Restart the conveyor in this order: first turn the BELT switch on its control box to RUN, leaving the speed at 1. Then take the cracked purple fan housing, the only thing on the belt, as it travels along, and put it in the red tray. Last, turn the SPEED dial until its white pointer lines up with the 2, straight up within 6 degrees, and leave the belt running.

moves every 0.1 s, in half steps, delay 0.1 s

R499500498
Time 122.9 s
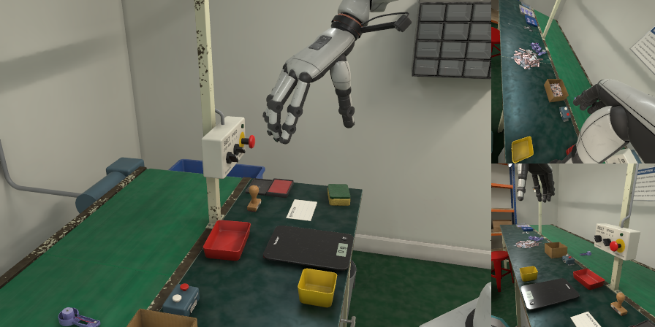C523 R532581480500600500412500453136t521485675i530648677m506649678r482650673l460647646e599511406

R499504498
R501518497e500518500
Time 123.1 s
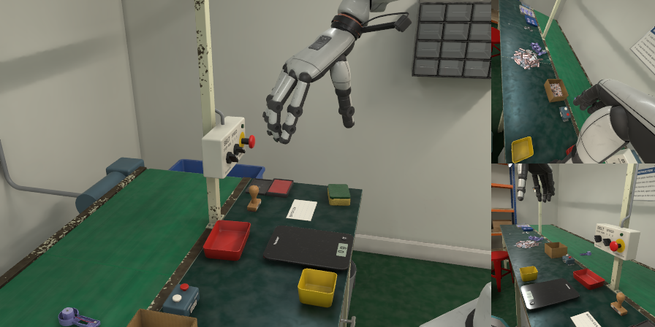C523 R532581480500600500412500453136t521485675i530648677m506649678r482650673l460647646e599511406

R501534497e500536500
R499548498e500544500
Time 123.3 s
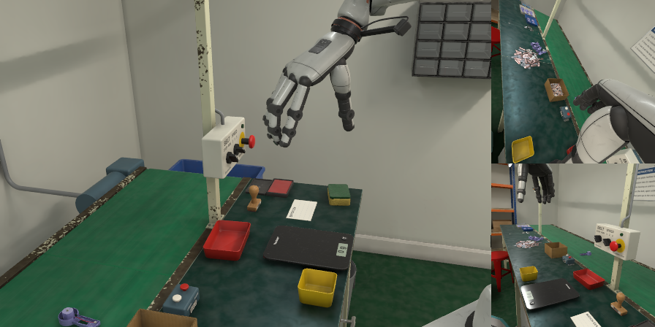C523 R532584480500600500412500453136t521485675i530648677m506649678r482650673l460647646e599512406

R500550500e500542500
R500546500e500542500
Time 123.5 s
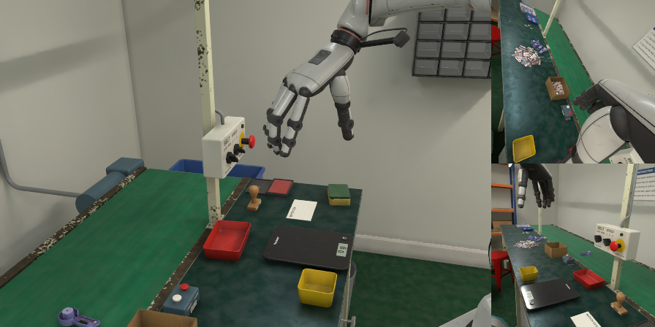C523 R532589480500600500412500453136t521485675i530648677m506649678r482650673l460647646e599517406

R499538498e500540500
R499536496e499540498
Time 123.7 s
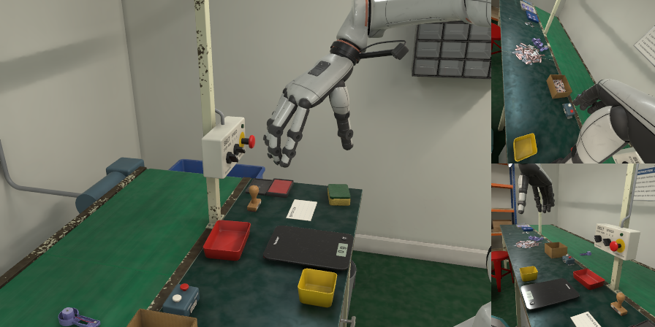C523 R532594481500600500412500453136t521485675i530648677m506649678r482650673l460647646e599521407

R501530497e501542497
R501514497e501530497
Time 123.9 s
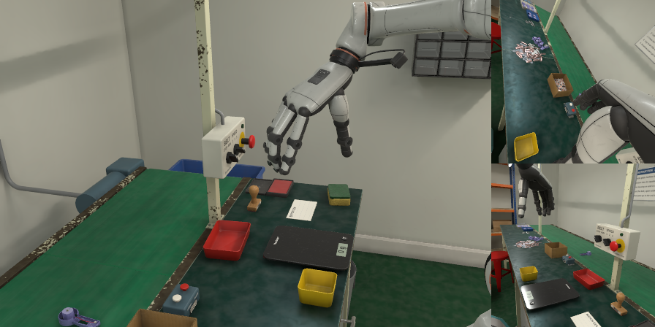C523 R532599480500600500412500453136t521485675i530648677m506649678r482650673l460647646e599526406

hold
hold
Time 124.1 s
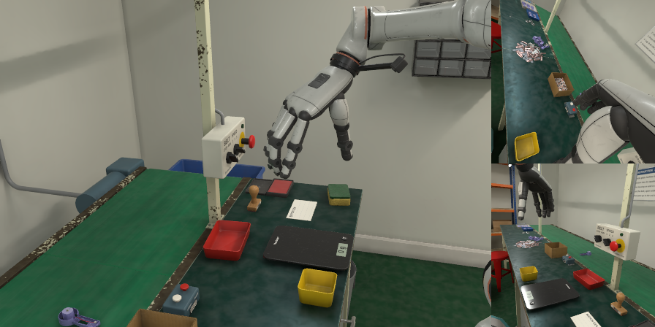C523 R532599480499600500412500453136t521485675i530648677m506649678r482650673l460647646e599530406

hold
R499502498
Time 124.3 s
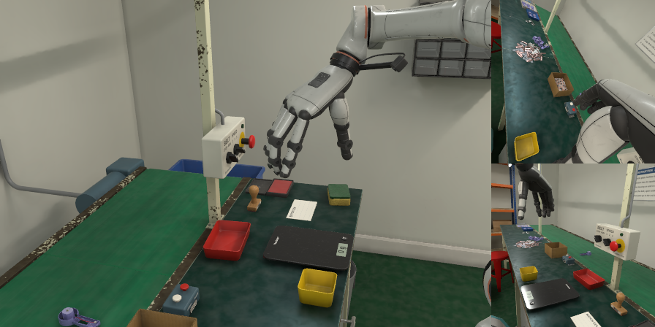C523 R532599480500600500412500453136t521485675i530648677m506649678r482650673l460647646e599530406

hold
hold
Ri501500500m501500500r500478502l501493503
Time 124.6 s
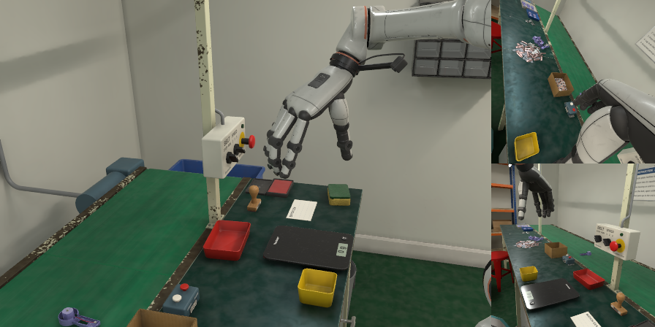C523 R532599480500600500412500453136t521485675i530648677m506649678r482650673l460647646e599530406

Ri503500500m502500500r501439488l503462509
Ri503500500m503500500r503413448l509419487
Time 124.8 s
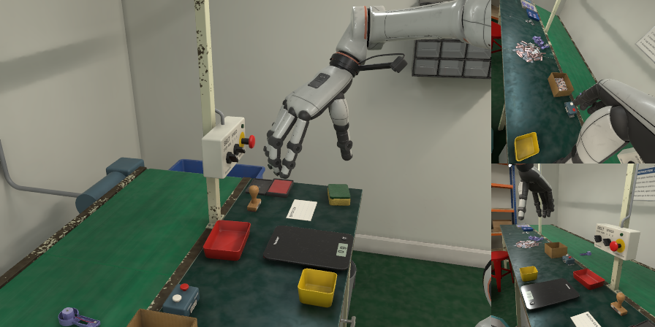C523 R532599480500600500412500453136t521485675i530648677m506649678r482644674l461645647e599530406

Rr503436426l509419447
Rr502475440l505455435
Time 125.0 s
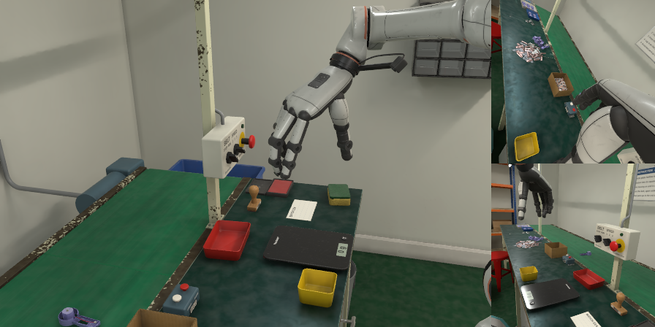C523 R532599480500600500412500453136t521485675i533648677m508649678r483582655l464600653e599530406

Rr501498473l501492456
hold
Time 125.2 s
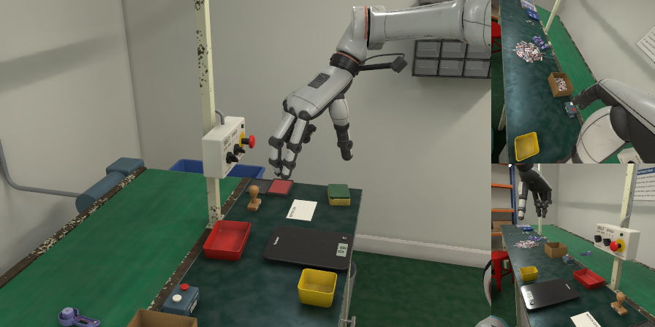C523 R532599480500600500412500453136t521484675i533648677m509649678r485556602l470553602e599530406

Rt500501500i501496501m500498500r500500497l501501495
R495502497496504501500t500507501i501490501m500493500
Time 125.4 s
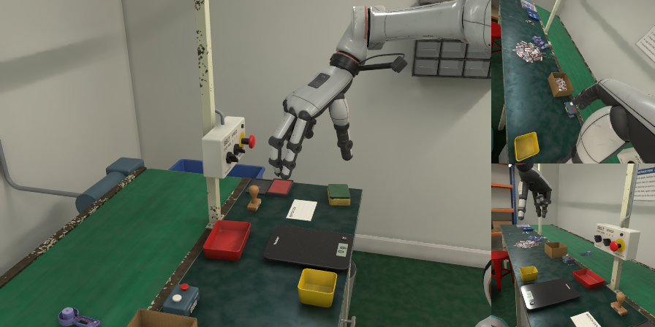C523 R532599480500600500412500453136t521484675i533648677m509649678r486557595l469555587e599530406

R489504497492512502500t500512501i500486501m500488500
R482508497489520504500t500515501i500489500m500488500
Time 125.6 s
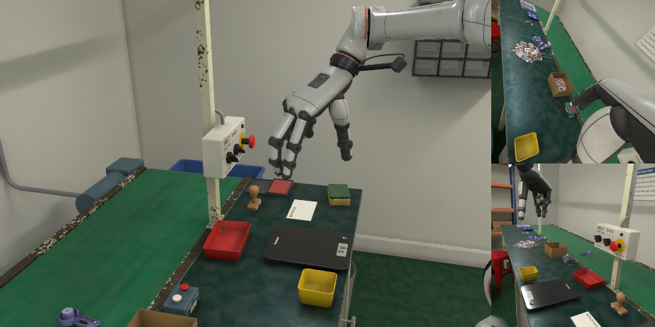C523 R531600480499600499411499454136t521487676i534643678m509646678r486557594l470555586e599530406

R476510497483526505500t500513500i500489500m500488500
R468512497477534507500t500512500i500490500m500488500
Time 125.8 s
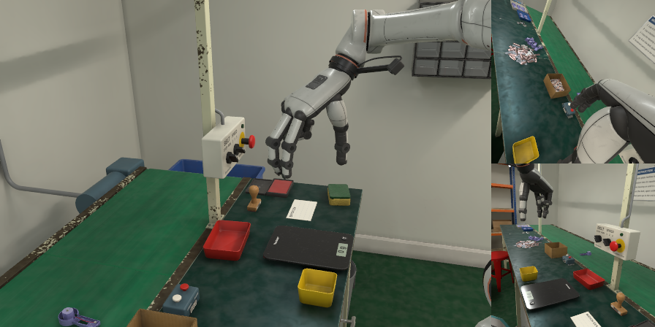C523 R529600480498600495408496460117t522497677i533633678m509637678r486557594l470555585e599530407

R464514499471540509500t500513500i500489500m500488500
R459514502466548511500t500513500i500489500m500488500
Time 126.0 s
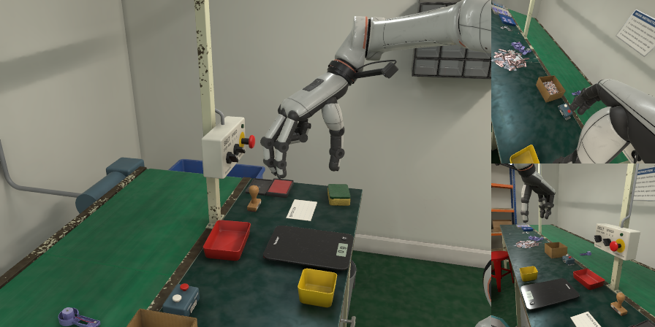C523 R526602479495599487404491472102t522505676i534627678m509630678r486557594l470555585e599530408

R454514508460554512500t500511500i500489500m500488500
R454510514457558511500t500510500i500489500m500488500
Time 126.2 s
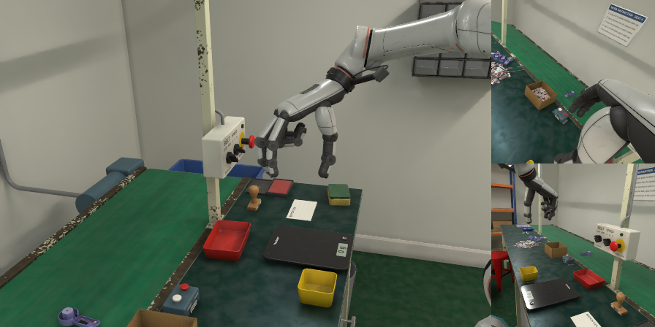C523 R521603479488596475401486491086t522513677i534620678m509622678r486557594l470555585e598530409

R457510517455558512500t499500500i500500499m500499500
R461508523455556512500t500510499i500495499m500495499r500501498l500501497
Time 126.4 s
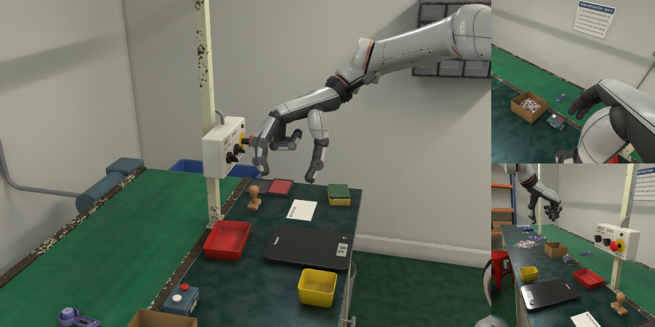C523 R515604480478590463403483514072t522520677i534612678m509614678r486557594l470555585e598530411

R464506526455556512500t500501500i500496500m500496500r500501500l500500499
R468506533454556512500t500504500i500496500r500500501
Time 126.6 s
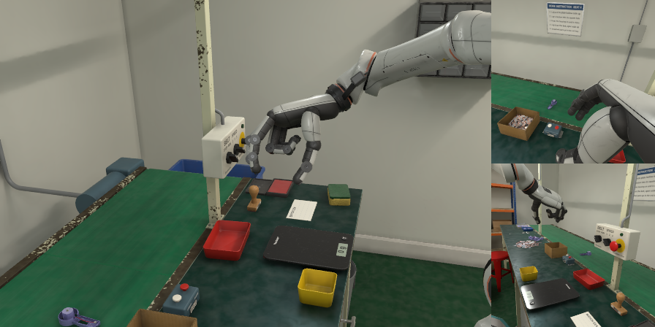C523 R510605482466582453408483537071t521521676i534612678m509614678r486557593l470555584e598530412

R476508539454556512500t500504500i500498500m500498500r500500501l501500501
R483510545452554513500t501517498i499493499m500493498r500501497l501501497
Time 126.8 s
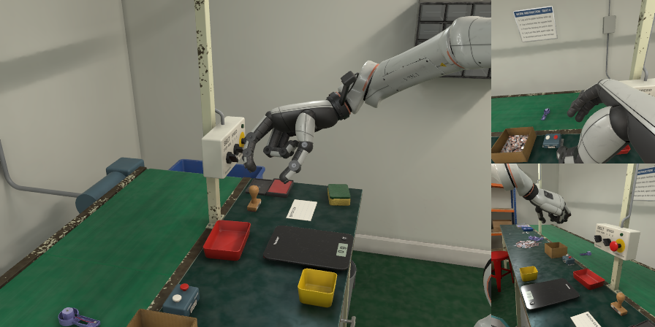C523 R506605486453571447419489557063t521524676i534608678m509609678r486557593l469555584e598531413

R486512548452554513500t500499500i500501500m500499500r500500501l501500500
R489514552452554513500t500495501i500502501r500500501
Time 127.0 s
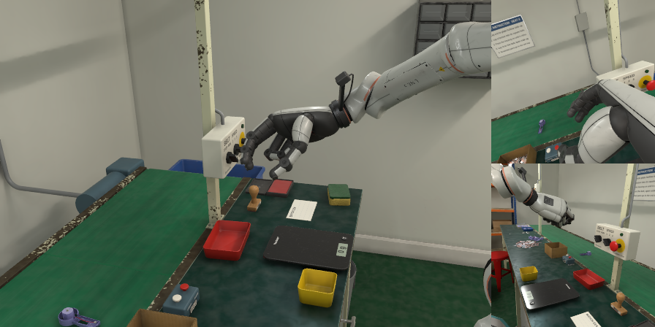C523 R503605491439558446432497573055t522530676i533606677m509607677r486557593l470556584e597531414

R493514552452554513500
R503520556452552513500
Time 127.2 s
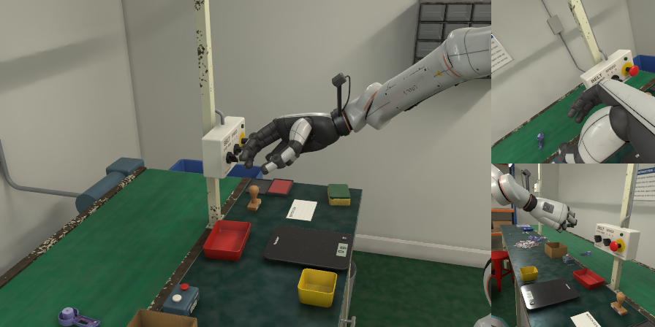C523 R501606497426545449447510585058t522528676i533607678m509607678r486557593l470555584e597531415

R508524560450554515500t500499500
R513530561450552515500
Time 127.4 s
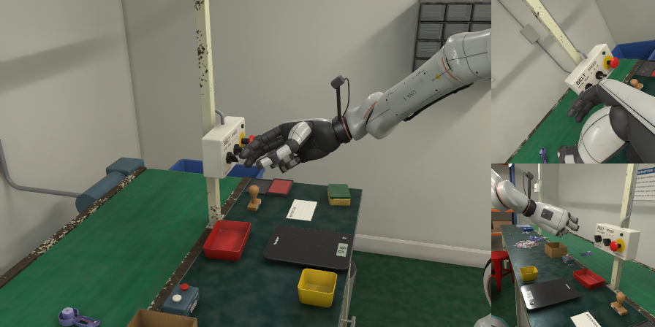C523 R501607503416532457463524590061t522526677i533608678m509608678r486557594l470555584e597531416

R514534558450552515500
R516536558452550515500
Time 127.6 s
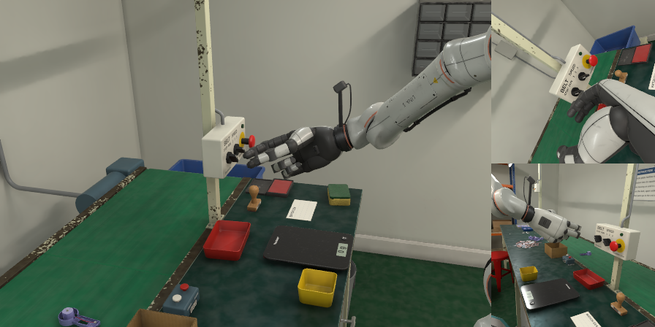C523 R502610511407519469478540589061t522525677i533608678m509608678r486557594l470555584e596532418

R517538555454548514500
R511536549462542512500
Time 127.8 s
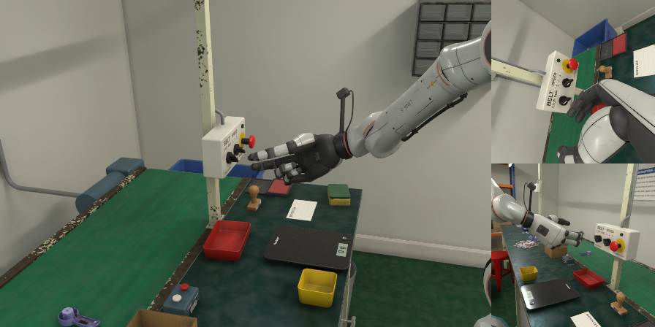C523 R503613519402509484491555583061t521525677i533608678m509608678r486557594l470555584e596532420

R502532539469536509500
R492524530476526505500
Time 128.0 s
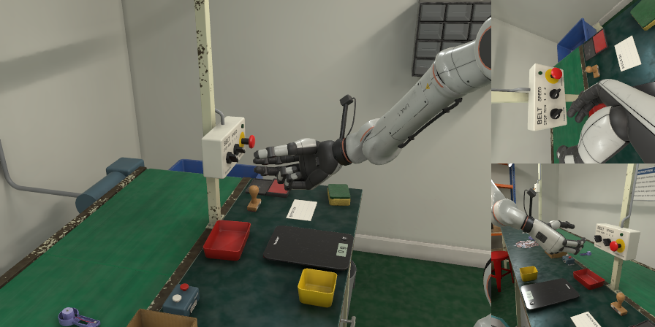C523 R504617525400502498500567575061t521525677i533608678m509608678r486557594l470555584e595533422

R490518522484518503500
R488510514490512503500
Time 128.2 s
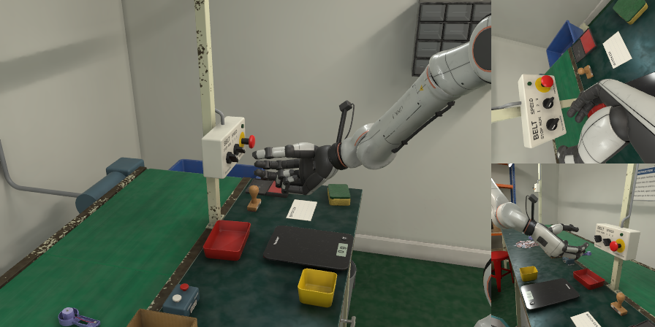C523 R504620530400499508505574568061t521525677i533608678m509608678r486557594l470555584e593534423

R487504506
R490500503498504501500
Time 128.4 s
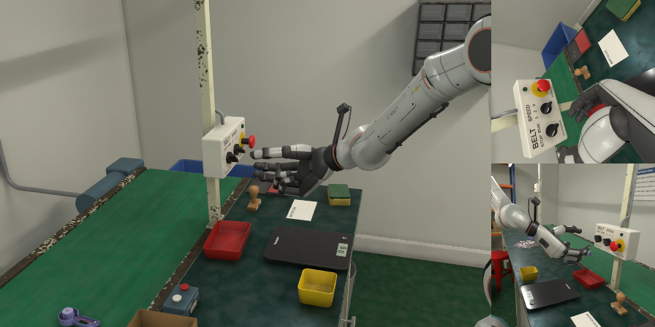C523 R502621532401498513507576564061t521525677i533608678m509608678r486557594l470555584e592534424

hold
hold
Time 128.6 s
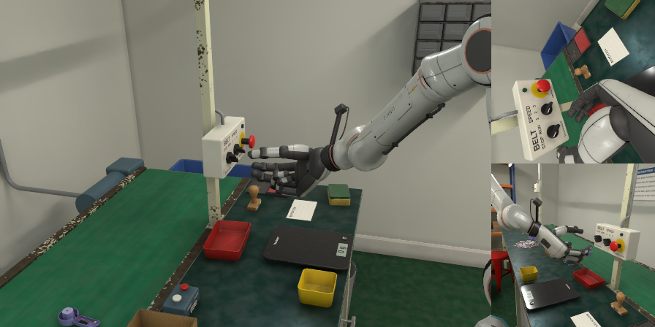C523 R501622533401498514508577563061t521525677i533608678m509608678r486557594l470555584e592535425

hold
hold
hold
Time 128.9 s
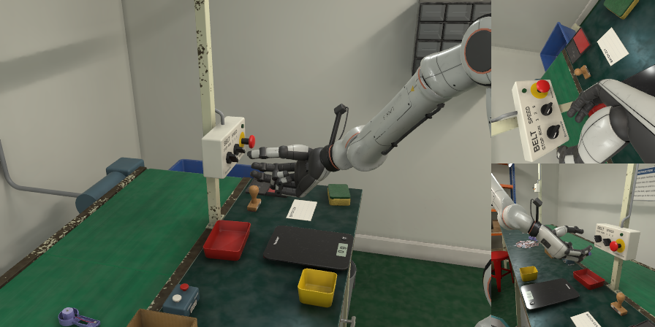C523 R501621533401498514508577563061t521525677i533608678m509608678r486557594l470555584e592535425

R501496496
hold
hold
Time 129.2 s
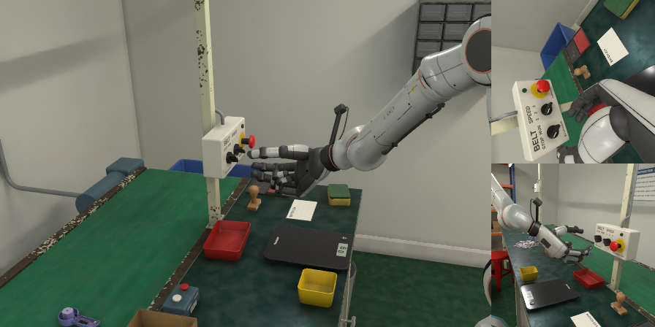C523 R501621532401498514508577563061t521525677i533608678m509608678r486557594l470555584e592534425

hold
R489496504t500505500i500494500m500496500
R476494512t500506500m500495500
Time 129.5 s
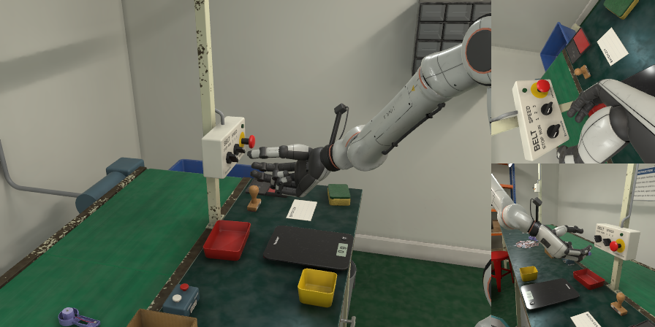C523 R501621532401498514508577563061t521525677i533608678m509608678r486557594l470555584e592534424

R464494518499498498500i500493500m500495500
R458496519t500505500i500494500m500495500
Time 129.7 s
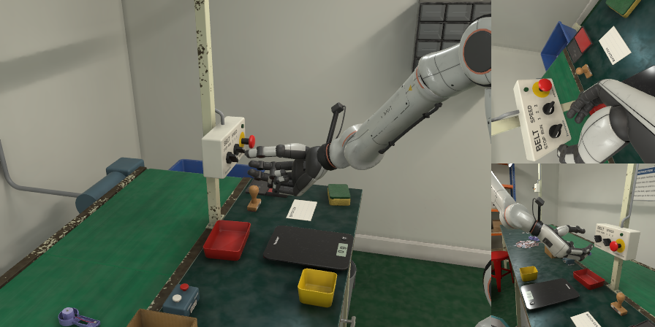C523 R499621534401498514508577563054t522529677i533603678m509604678r486557594l470555584e591535426

R459496515t500504500i500493500m500495500
R466498511t500504500i500493500m500495500
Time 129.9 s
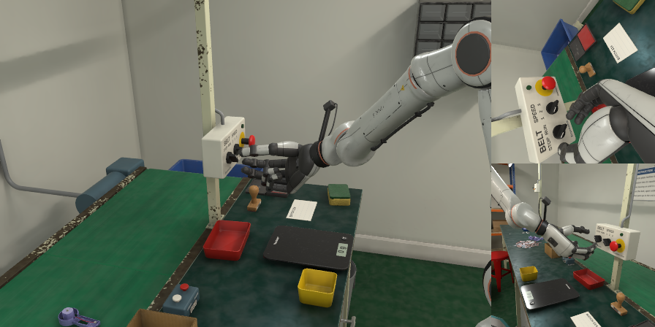C523 R494620536401499513508577563048t522531677i533599679m509602678r486557594l470555584e589536428

R478496505t500505500i500493500m500495500
R488498502t500505500i500493500m500495500
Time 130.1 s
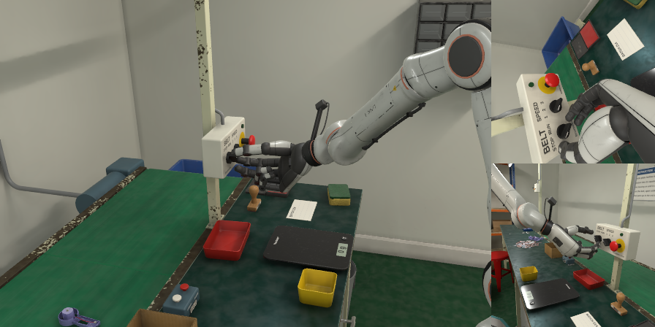C523 R489620538401499513508577563040t522535677i533594679m509597678r486557594l470555584e587537430

R496498499t499505499i500498499m500495500
Rt499505500m500495500
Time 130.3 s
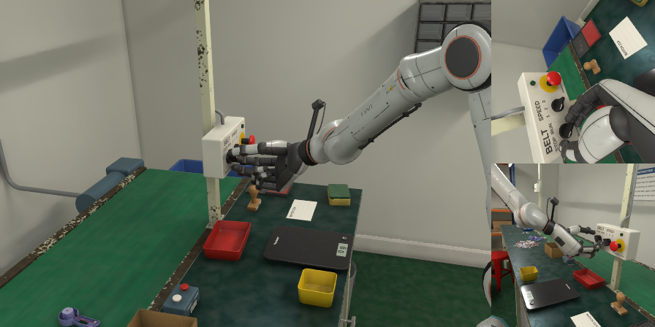C523 R489620538401499513508577563035t522537677i534592679m509595678r486557594l470555584e586537430

Rt500505500m500495500
Rt500504500m500495500
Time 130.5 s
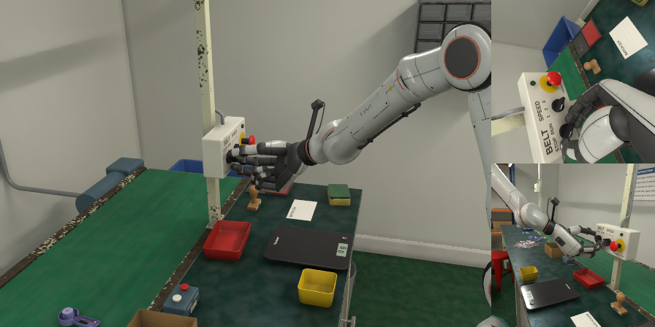C523 R488620538401499513508577563030t521540676i534592678m509592678r486557594l470555584e586538430

Rt500500499i500500501m500495500
Rt500501500i500501500m501500500
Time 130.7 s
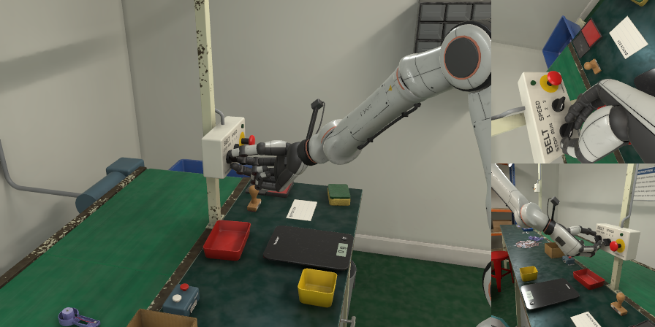C523 R488620538401499513508577563027t521542677i534592678m508589678r486557594l470555584e586537430

Rt501513497i499494499m500495498r500500498l500500499
Rt502524493i498489496m500491495r500500496l501500496
R499498498496500501500t502525492i498488496m499489495r500500496
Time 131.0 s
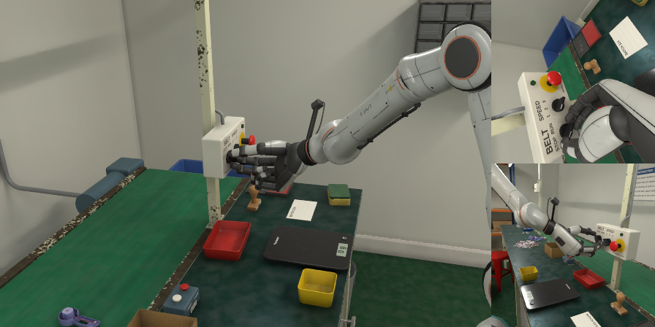C523 R488620538401499513508577563026t521543677i534592678m509588678r486557593l470555584e586537430

R499500498489500504500i498488496m499488495r500500496l501501496
R499500498475500508500r500500496l501501496
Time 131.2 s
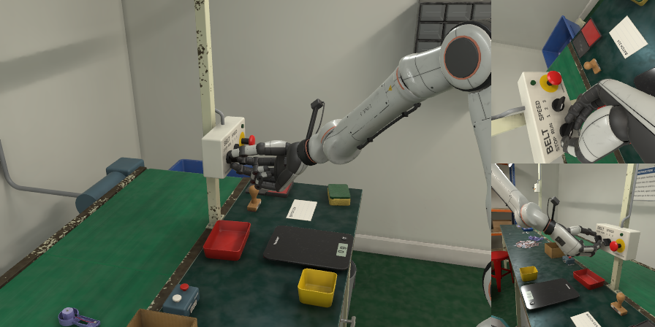C523 R488620538401499514508578562024t521544676i533591678m509588678r486557590l470555581e586537430

R499500498462500512500r500501496
R499500498452500515500t504527491i498488496m500487494r500501496l500501497
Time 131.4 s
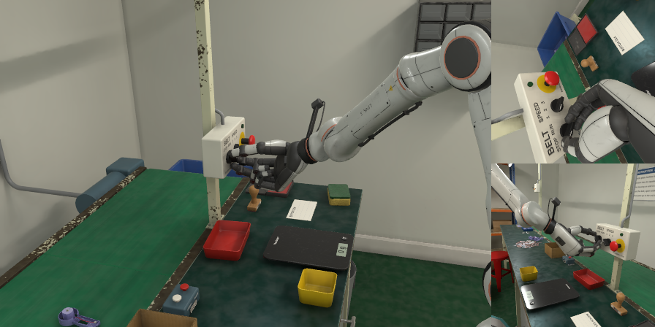C523 R488620538401498514506583556023t520544676i534590677m508588678r486557588l470556579e586538430

R501502497447500517500t505530490i498486496m500485494r500501496l500501497
R501502497443500518500t505533488i498484495m500483493r500501496l500501497
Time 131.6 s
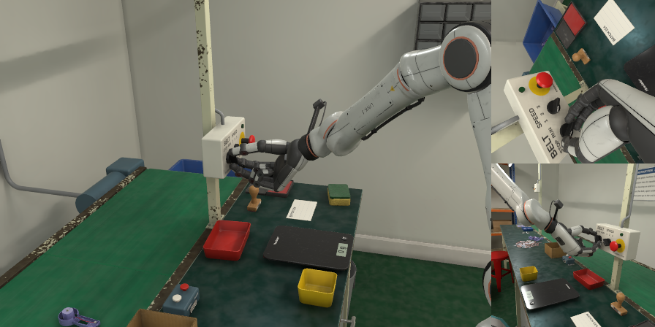C523 R488620538401495515502592540023t521545676i534590677m508588678r486558585l470557577e587538432

R500502500443498518500r499501497l500501497
R500502500441498518500r499501497l500501498
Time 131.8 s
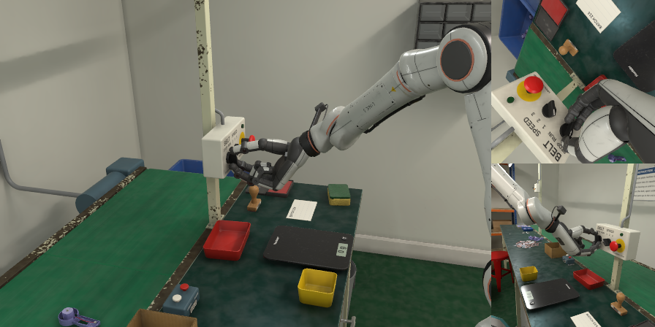C523 R488620538402492517496598520023t522545676i534590677m508587678r486558583l470557575e587540435

R499502498443500518500r499502498l500501498
R499502498445500519500
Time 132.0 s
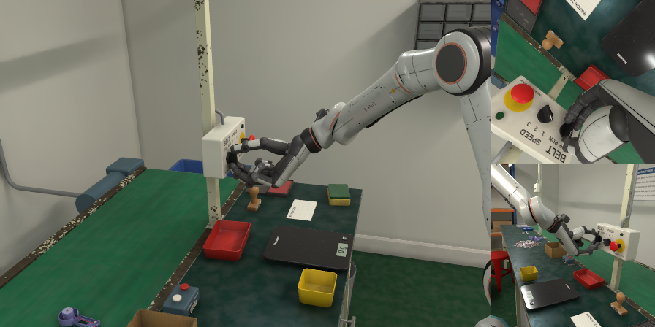C523 R488620538402490519489599497022t521544676i534589677m509587678r486558581l469558573e587542439

R499504498443500520500
R499504498441500520500r500502499l500501500
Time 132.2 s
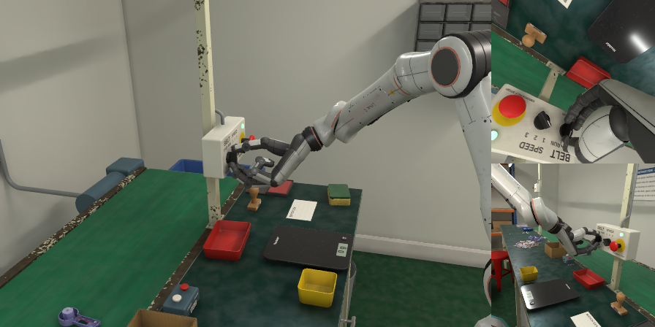C523 R488620538403488521483596476022t521545676i534589677m509587678r486560580l469559572e586544443

R499504496445500519500
R499504496459500515500
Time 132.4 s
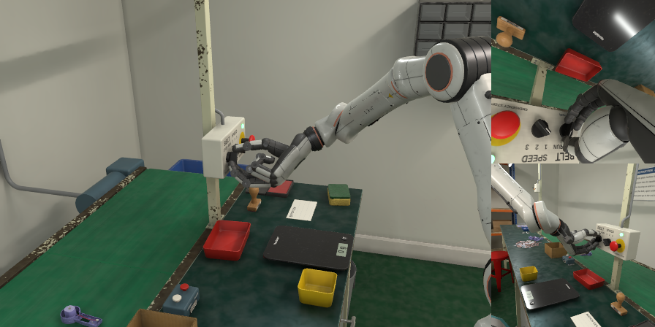C523 R488620538404487524477587456022t521544676i534589677m509587678r486560580l469559572e586547447

R499504498474500510500
R499504498487500506500
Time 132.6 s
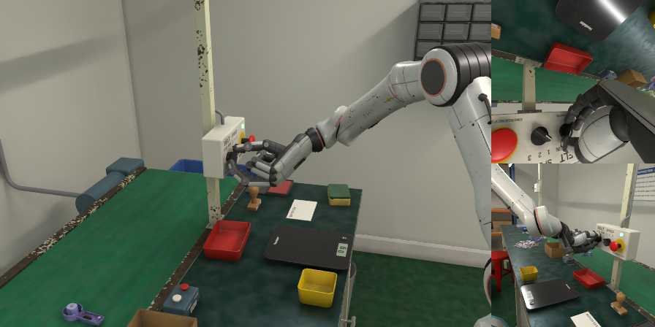C523 R488620538405486527473576442022t522544676i534589677m509587678r486561579l468560572e586550451

hold
hold
